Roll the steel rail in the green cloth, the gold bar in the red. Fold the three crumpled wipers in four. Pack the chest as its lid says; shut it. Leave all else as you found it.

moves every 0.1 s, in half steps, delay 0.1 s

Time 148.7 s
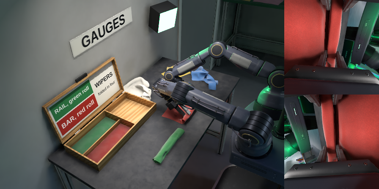C539 R569764555564563456448578536028e596684570 L551764530564563456552423464028e538692489

R504498498500500500500
hold
hold
hold
hold
L494494505502500504500
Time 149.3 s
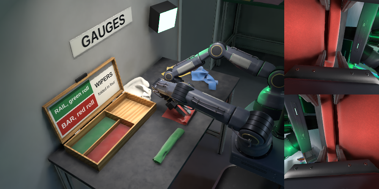C539 R569764555565562455449579535027e596685570 L551764530566561456550421465035e538693490

L485484510504500507500
L483478511509500513500
L485478510514500520500
L492480506517500525500
L498486501519500529500
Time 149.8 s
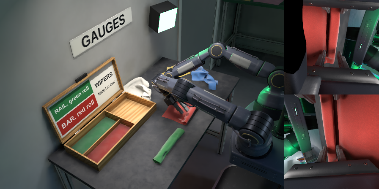C539 R569764555565562455449579535027e596685570 L548760532560569460557428461036e539687489

L503490496519500529500
L506492495520500530500
L508492494522500531500
L508492494521500530500e510440462
L507496496517500525500e508458471
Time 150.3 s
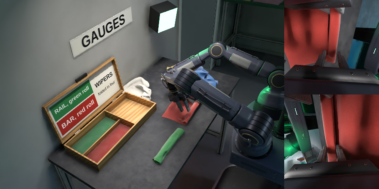C539 R569764555565562455449579535027e596685570 L548757531535591476575457449036e540668479

L507496496514500520500
L505496497511500517500
L504496496511500517500
L506498495511500517500
L506498495513500516500
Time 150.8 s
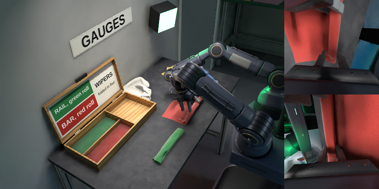C539 R569764555565562455449579535027e596685570 L550757531518598487581478445036e543657473

L505498497512500514500
L505498497511500517500
L506498495511500517500
L506498495511500517500
L504498496511500517500
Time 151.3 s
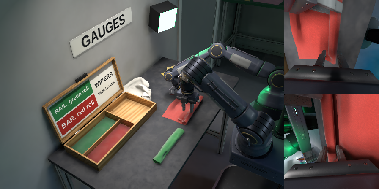C539 R569764555565562455449579535027e596685570 L551757530503600498583496444036e548650470

L505498497513500518500
L507500496516500523500
L508500494519500529500
L510500493521500532500
L510500493521500532500
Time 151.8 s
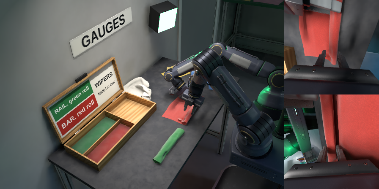C539 R569764555565562455449579535027e596685570 L552757529481597512581522445036e557641470

L510502493520500530500
L508502494519500529500e568486542
L504508496518500527500e543502541
L500512500517500525500
L494518505515500521500
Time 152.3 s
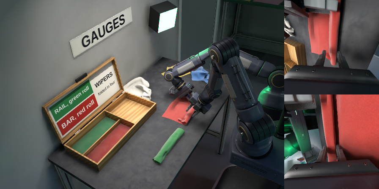C539 R569764555565562455449579535027e596685570 L554759527457586528570552451036e575635480

L489522510513500516500
L489524510
L488520508504500503500
L493512504
L498504501
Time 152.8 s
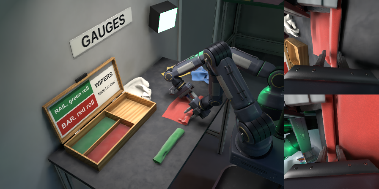C539 R569764555565562455449579535027e596685570 L551765530449579535565562455036e571643488

hold
hold
L502498499500500500472
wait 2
L499498498
hold
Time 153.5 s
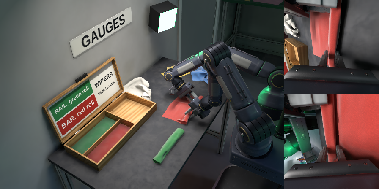C539 R569764555565562455449579535028e596685570 L551765530449579535565562455018e571644489

hold
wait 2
R508498494 L508496494
R515498490 L514496488
R521498485 L520496486
R521498485 L521498485
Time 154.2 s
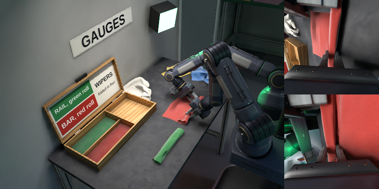C539 R570764554565561455449579535028e596684570 L552764529449579535565562455018e571643488

R521498487 L520498486
R517498489500500500510 L517498489e511498504
R512498492500500500508 L510498493
hold
hold
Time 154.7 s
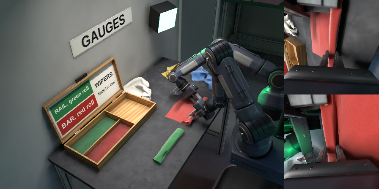C539 R575764552565561455449579535028e598680571 L556764526449579535565562455018e573643489

hold
hold
R500500500 L502498499
R492494506504500503500 L502498499499500498500
R484484513504500504510 L502498499497500495500
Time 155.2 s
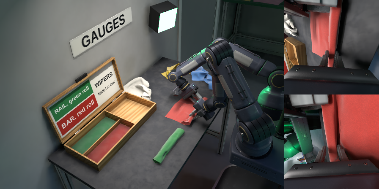C539 R574763552565561455449579535035e598680571 L556764526449579534565561455018e573643489

R478476513508500512500 L499500498491498487500
R479474513512498519500 L497504499487500479500
R487478509516498523500 L498504501486500476500
R494482505517500525500 L498504501483500475500
R498488501516500523500 L497498504483500475500
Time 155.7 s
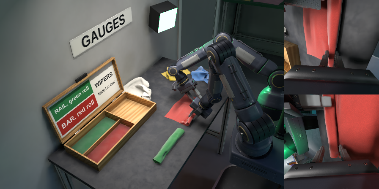C539 R570758555555575463438567542045e601672570 L556766526462589525574545450018e574640486

R502492499515500521500 L498498505486500476500
R501494497516500523500 L496500502486500476500
R503494496518500527500 L497502499482500473500
R504494496519500529500 L498500501479500470500
R504494496520500530500 L500500500479502468500
